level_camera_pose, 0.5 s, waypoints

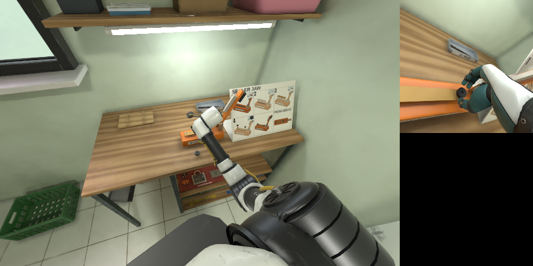R 70 558 580, 3 99 15, 18 -15 97, 31, tips 15 24 124, 24 70 126, 6 70 126, -10 41 63, -22 40 56. Base. Head -34 45. Camera 1449, 1 73 68, 100 -2 0
R517640395503599515518485597031t500500500i500500500m500500500r500500500l500500500 B500500500 E500500

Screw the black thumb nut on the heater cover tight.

R517641395491599512445485582031i500499500m500499500r500500503l501500503 E501500
